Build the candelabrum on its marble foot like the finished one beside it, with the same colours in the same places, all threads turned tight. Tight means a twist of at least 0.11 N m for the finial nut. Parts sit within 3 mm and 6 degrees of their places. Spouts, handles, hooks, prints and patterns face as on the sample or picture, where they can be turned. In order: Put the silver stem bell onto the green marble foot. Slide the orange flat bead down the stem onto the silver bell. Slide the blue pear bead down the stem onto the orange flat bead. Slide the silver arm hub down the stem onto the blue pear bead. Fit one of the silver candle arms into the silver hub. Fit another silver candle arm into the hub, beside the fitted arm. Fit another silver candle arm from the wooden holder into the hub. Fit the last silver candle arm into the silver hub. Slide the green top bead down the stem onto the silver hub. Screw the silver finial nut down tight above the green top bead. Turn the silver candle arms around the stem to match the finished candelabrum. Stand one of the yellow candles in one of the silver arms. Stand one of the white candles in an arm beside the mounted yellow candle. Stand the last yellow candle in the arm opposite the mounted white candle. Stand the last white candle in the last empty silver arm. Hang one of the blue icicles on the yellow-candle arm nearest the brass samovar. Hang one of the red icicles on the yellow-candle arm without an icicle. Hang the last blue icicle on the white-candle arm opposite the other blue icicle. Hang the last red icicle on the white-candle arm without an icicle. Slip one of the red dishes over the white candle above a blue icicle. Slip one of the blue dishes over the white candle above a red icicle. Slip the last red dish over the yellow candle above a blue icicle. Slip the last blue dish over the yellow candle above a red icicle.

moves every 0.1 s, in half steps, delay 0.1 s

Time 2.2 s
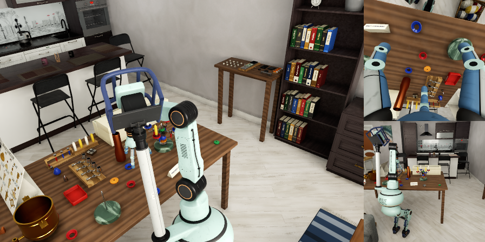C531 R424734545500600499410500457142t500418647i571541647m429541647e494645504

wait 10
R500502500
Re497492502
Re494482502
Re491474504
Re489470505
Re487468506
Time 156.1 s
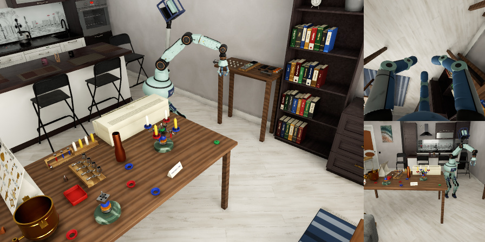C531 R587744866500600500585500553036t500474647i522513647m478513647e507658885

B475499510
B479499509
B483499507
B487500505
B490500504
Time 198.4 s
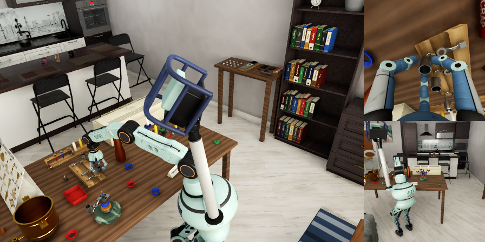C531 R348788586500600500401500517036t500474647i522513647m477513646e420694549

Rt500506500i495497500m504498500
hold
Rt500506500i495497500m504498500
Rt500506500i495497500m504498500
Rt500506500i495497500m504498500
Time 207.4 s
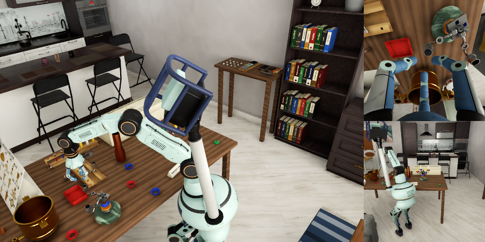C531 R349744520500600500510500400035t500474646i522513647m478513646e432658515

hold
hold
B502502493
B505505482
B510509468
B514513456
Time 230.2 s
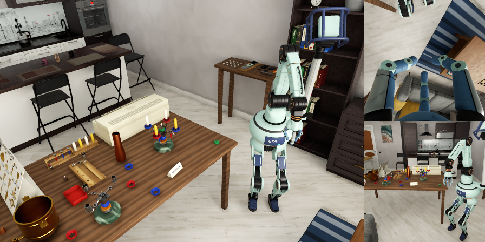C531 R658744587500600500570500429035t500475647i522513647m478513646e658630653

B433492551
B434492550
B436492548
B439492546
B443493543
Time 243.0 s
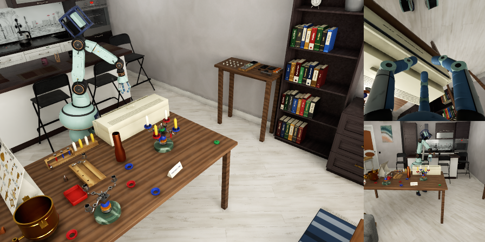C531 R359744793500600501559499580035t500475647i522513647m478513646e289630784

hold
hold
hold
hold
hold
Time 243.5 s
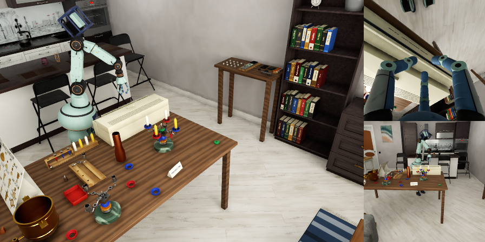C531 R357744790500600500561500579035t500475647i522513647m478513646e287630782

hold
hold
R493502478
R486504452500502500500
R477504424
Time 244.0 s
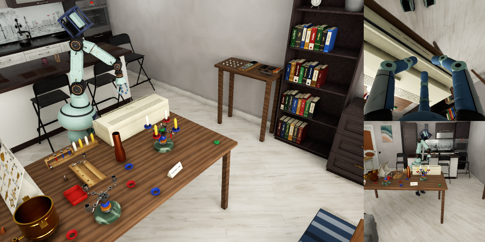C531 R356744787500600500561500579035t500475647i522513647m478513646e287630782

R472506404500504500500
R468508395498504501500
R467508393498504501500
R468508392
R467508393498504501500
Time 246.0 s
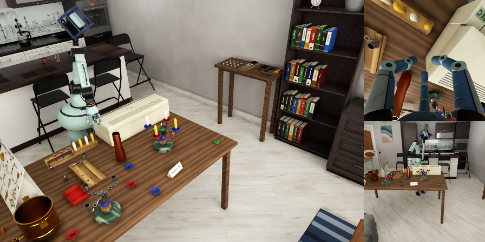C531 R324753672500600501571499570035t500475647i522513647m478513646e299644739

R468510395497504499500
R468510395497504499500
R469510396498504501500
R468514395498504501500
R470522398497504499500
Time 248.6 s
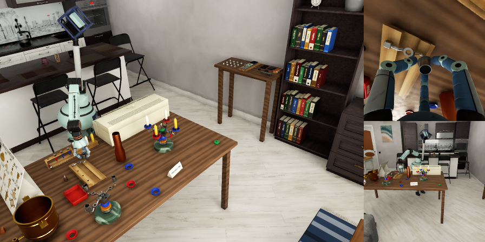C531 R311788626500600500577499564035t500475647i522513647m478513646e296684700

hold
Rt500505500m504498500
Rt500505500i495497500m504498500
Rt500505500i495497500m504498500
Rt500505500i499500499m499500500
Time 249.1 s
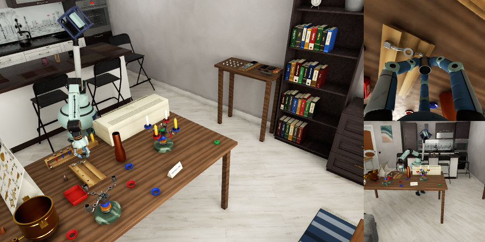C531 R311788626500600500577500564024t500481647i518510647m482511647e296683700

Rt500504498i493496496m507496497
Rt500512493i482490489m518490490
Rt500519488i473484482m527484482
Rt500521488i472484481m528484481
Rt500520489
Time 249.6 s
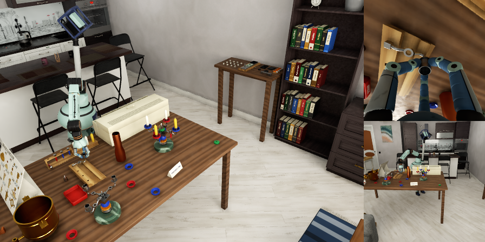C531 R311788626500600500577500564020t500484645i516508646m483510646e296683700

Ri473486482m528485482
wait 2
R500488500
R500474500
R500466500500498500500
R502462503500496500500i473487482
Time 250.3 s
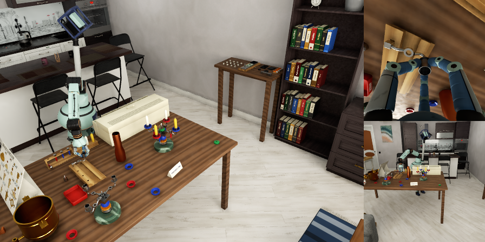C531 R311784626500600500576500564020t500484645i516508646m483510646e296682700

R514448515498488501500
R528434529500478500500
R546434549501472502500
R558440565501470502500
R564444570500470500500
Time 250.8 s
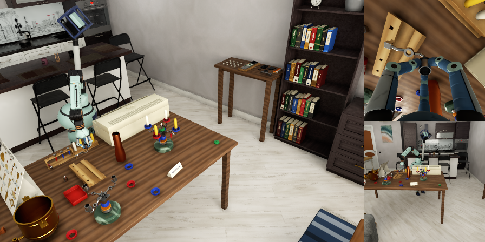C531 R320768636500600500562500579020t500484645i516508646m483510646e300668711

R563446569500470500500i472488482
R563446569503470501500
R564444570503470501500
R563444569500470500500
R563444569500470500500m529486481
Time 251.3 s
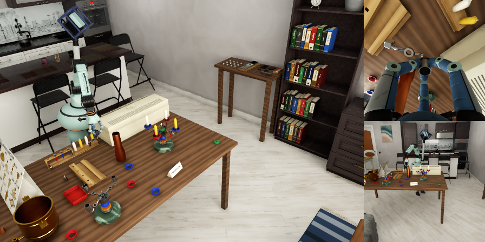C531 R335755653500600500540500592020t500484645i515509646m482510646e304657724

R564446570502470499500
R566446569502470499500
R561448565500472500500
R555452560501474502500
R541464545503480501500
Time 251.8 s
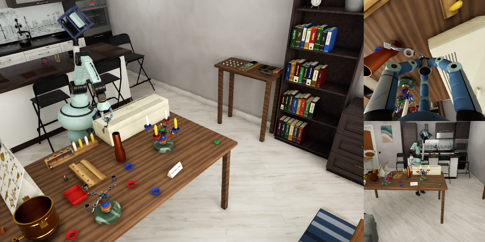C531 R352740672500600499514501599020t500484645i516509646m482510646e307648739

R527476528502486499500
R513488513
hold
hold
hold
Rt500518490i472489483 B502502503
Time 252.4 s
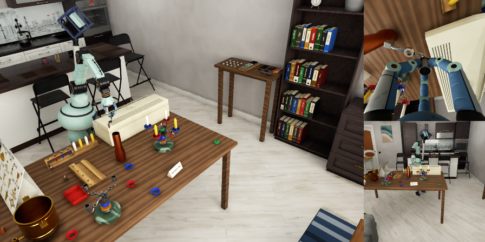C531 R357736677500600500505500600020t500484645i516509646m482510646e308646743

B508506512
B516512524
R505500504 B524518537
B532524548
B537530557
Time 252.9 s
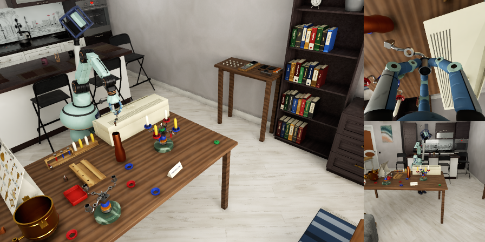C531 R369736688500600501498499600020t500484645i515509646m482510646e316646751

B542534565
Rm529487481 B545537571
B547538574
B546539574
B545538572
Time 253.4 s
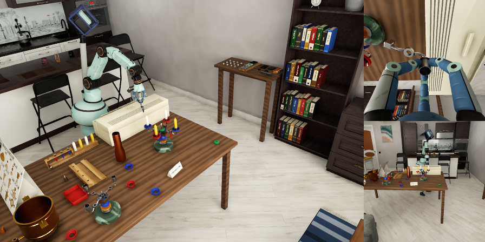C531 R413736741500600500471500596020t500484645i516509646m483510646e347646791

B543536568
B540532562
B534527554
B528522544
B521516532
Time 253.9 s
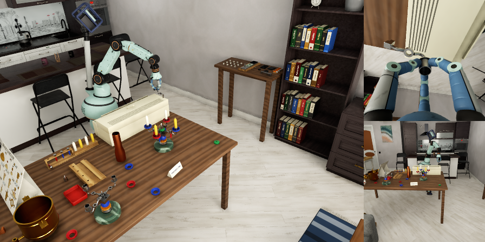C531 R436736790500600500451500587020t500484645i516509646m483510646e360646820

B513510520
hold
B505501497
B513502489
B523506483
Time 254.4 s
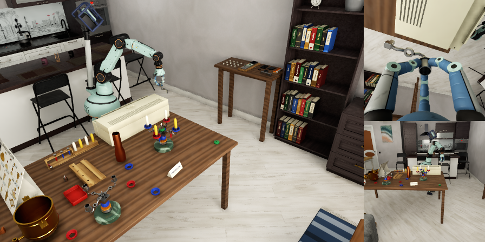C531 R441736806500600500446500584020t500484645i516509646m483510646e363646832

B533508477
B541510472
B548511467
B554512462
B560513458
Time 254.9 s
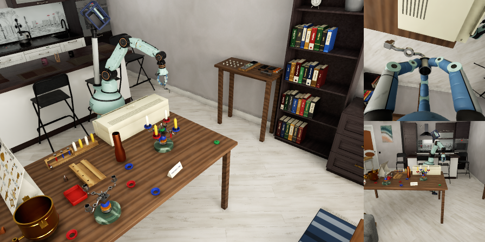C531 R450736809500600501455500589020t500484645i516509646m483510646e377646845

Rm530487480 B563514456
B566515454
B568515452
B568514452
B567514453
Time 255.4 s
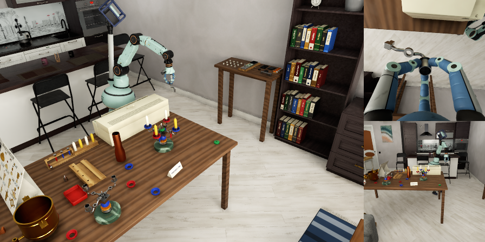C531 R464736814500600500469500595020t500484645i516509646m483511646e396646859

Rt499517491i471489482 B564514455
B561513457
B555512461
B549511465
B542510470
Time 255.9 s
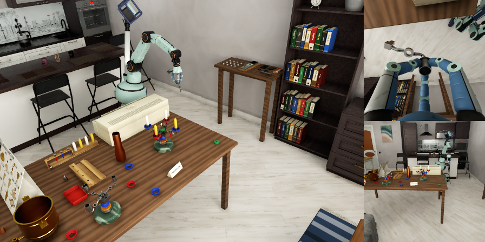C531 R481736816500600500486500599020t500484645i516510646m483511646e420646871

B535509475
B527507481
B518504487
B508502494
hold
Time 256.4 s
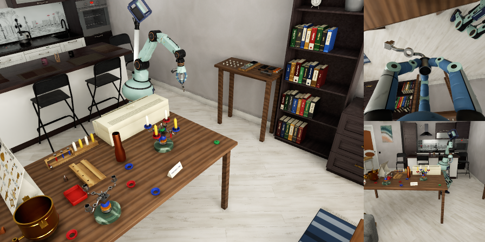C531 R490736815500600500495500600020t500484645i516510646m483511646e434646876

hold
hold
hold
hold
hold
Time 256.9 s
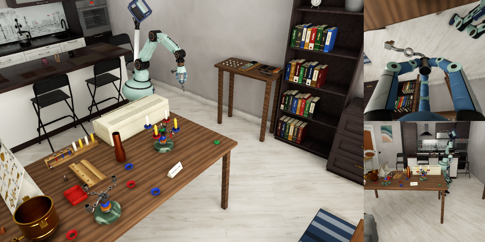C531 R489736815500600500495500600020t500484645i516510646m483511646e434646876

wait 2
B504500497
B509499495
B513499492
B516499490
B520499488
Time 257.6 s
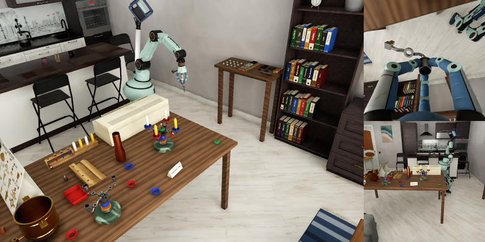C531 R491736814500600500496500600020t500484645i516510646m483511646e437646876

B524498485
B528498483
B532497481
B536497478
B538497476
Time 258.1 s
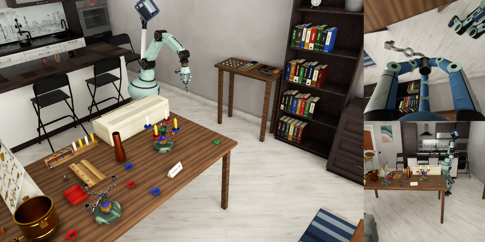C531 R500736809500600500503500600020t500484645i516510646m483511646e452646874

B541497474
B545496472
B548496470
Rt499516492 B551495469
B554495467
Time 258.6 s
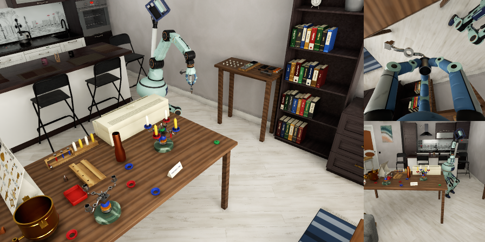C531 R511736802500600500512500599020t500484645i516510646m483511646e468646871

B557495465
B560495463
B562494462
B564494460
B566493459
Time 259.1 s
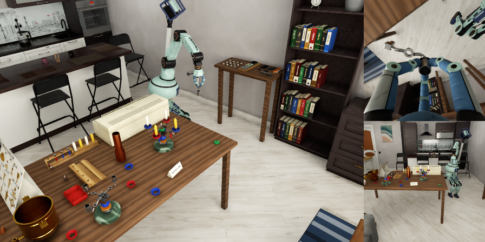C531 R528736789500600500525500597020t500484646i516510646m483510646e493646863

B568493458
B570493457
B572493455
B572493455
B574492454
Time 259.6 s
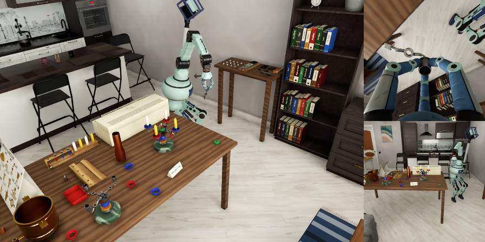C531 R544736770500600500540500592020t500484646i516510646m483510646e522646849

B574492455
B576492454
B575493453
B575493453
B576492453
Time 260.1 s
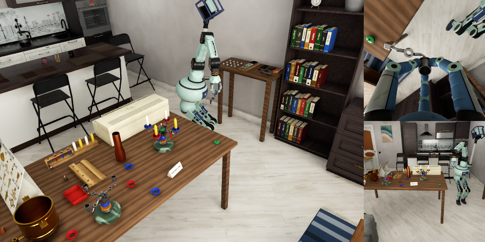C531 R558736747500600500556500583020t500484646i516510646m483510646e550646829

B576492454
B575492453
B574492454
B573493455
B573493455
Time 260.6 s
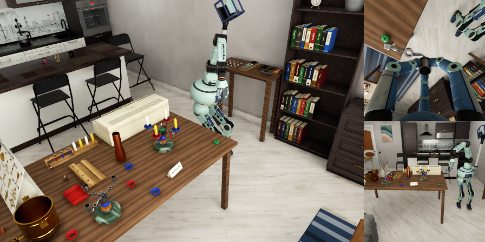C531 R568736722500600500569500572020t500484646i516510646m483510646e575646804

B573493455
B571493456
B569493457
B567493458
B566493460
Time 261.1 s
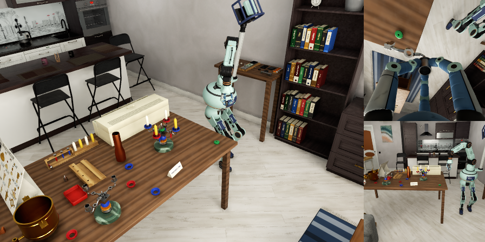C531 R574736697500600500580500559020t500484646i516510646m483510646e594646777

B563494461
Rt499517491 B560495463
B558495464
B556495465
B552495467
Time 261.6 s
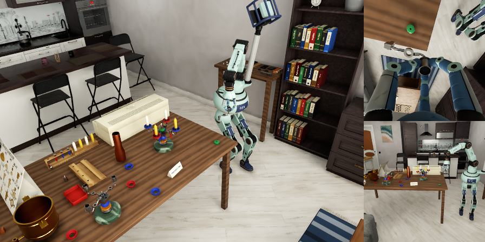C531 R575736675500600500588500547020t500484646i516510646m483510646e607646750

B550495470
B547496472
B544496473
B540497474
B537497477
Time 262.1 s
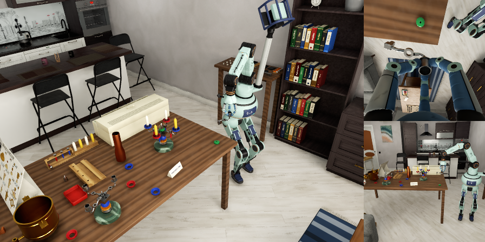C531 R574736657500600500593500537020t500484646i516510646m483510646e614646729

B534497479
B530498482
B527498484
B523499486
B518499488
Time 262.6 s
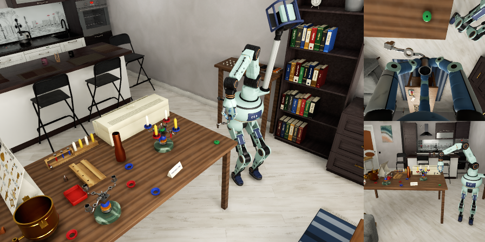C531 R572736646500600500596500529020t500484646i516510646m483510646e617646714

B514499491
B511499493
B507499496
hold
hold
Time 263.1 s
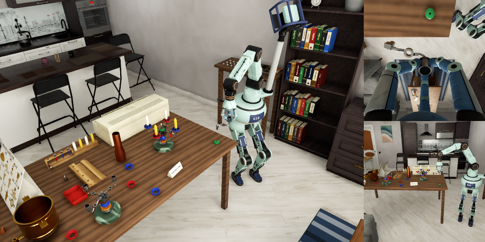C531 R570736641500600500596500526020t500484646i516510646m483510646e618646708

hold
hold
hold
B501500499
B505500495
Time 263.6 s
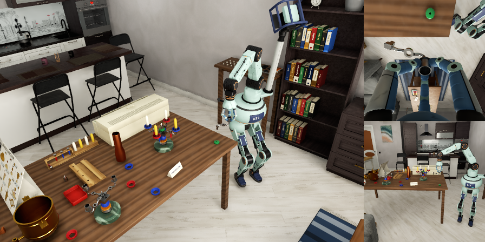C531 R570736641500600500596500526020t500484646i516510646m483510646e618646708

B511501490
B517502484
B523503478
B530503472
B535503467
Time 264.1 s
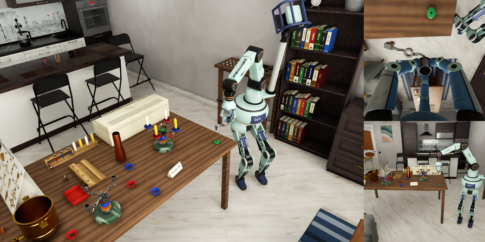C531 R568736639500600500598500522020t500484646i516510646m483510646e619646703

B540503461
B546503456
B551503452
B554504449
B558504444
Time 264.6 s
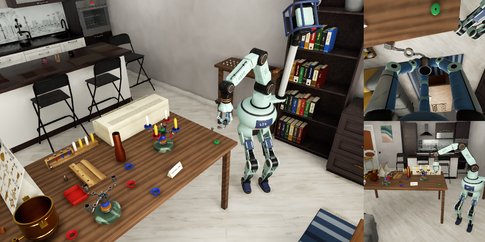C531 R562736630500600500600500507020t500484646i516510646m483510646e622646686

B562504440
B565504438
B568504436
B571503433
B572503432
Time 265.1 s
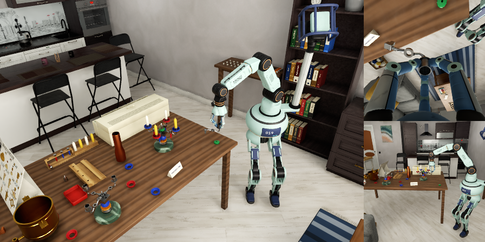C531 R549736620500600500599500484020t500484646i516510646m483510646e620646661

B572504431
B573504430
B573504430
B573504430
B572503432
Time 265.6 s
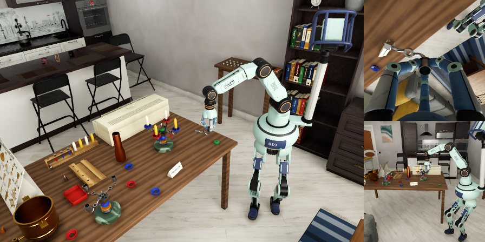C531 R533736612500600500591500459020t500484646i516510646m483510646e612646633

B570503433
B568504435
B566504437
B563504440
B560504443
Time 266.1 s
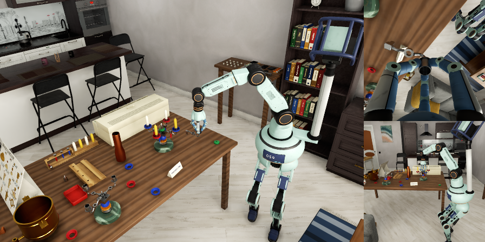C531 R513736608500600500577500436020t500484646i516510646m483510646e594646605

B556503447
Rt499517491i472489483m530487480 B551503451
B546503455
B541504460
B536503465
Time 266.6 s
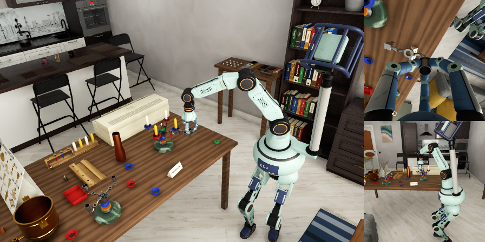C531 R501736609500600500564500423020t500484646i516510646m484511646e581646594

B531503471
B525502477
B519502482
B513502487
B507501493
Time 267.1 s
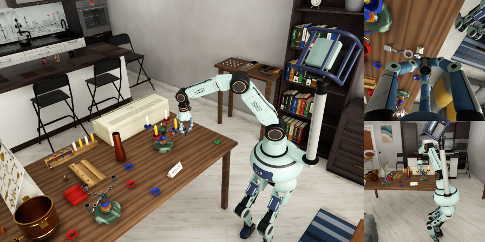C531 R493736610500600500556500417020t500484646i516510646m484511645e572646587

B504500499
B508499504
B517499508
Rt499517491m529485480 B527498511
B537497514
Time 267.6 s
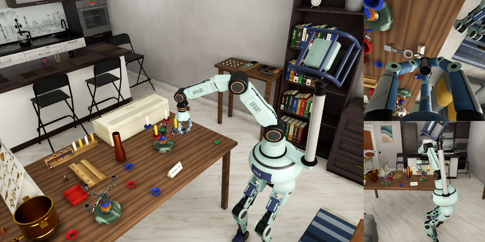C531 R490736608500600499556500417020t500484646i516510646m484511645e568646584

B545497517
B551497521
B556497523
B561497525
B565496526
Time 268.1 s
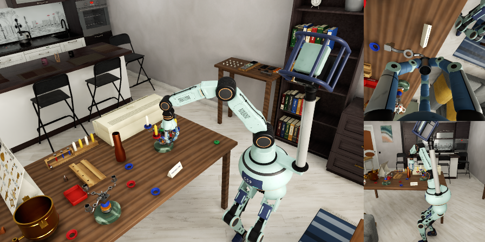C531 R468736583500600500562500421020t500484646i516510646m484511645e548646565

B569496528
B570496528
B569496528
B567496527
B565497526
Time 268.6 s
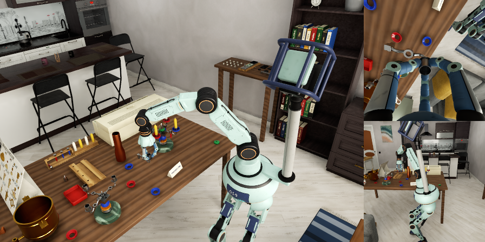C531 R439736544500600500569500428020t500484646i516510646m484511645e520646535

B562497525
B557497523
B549497520
B542497518
B534498515
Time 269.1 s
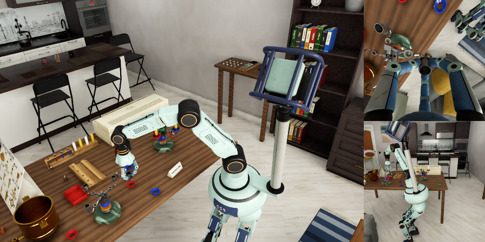C531 R417736508500600500576500435020t500484646i516510646m484511645e499646506

B526498511
B517499507
B508499503
Rt499517491m528485481
hold
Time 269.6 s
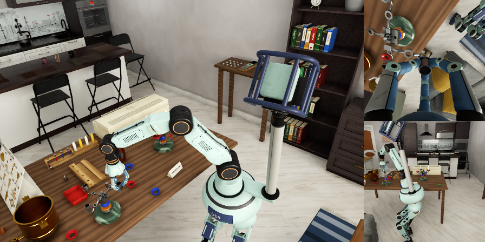C531 R409736493500600500578500437020t500484646i516510646m484511645e492646494

hold
hold
R495518503500494500500
R493540507499486498500
R491562508499480498500
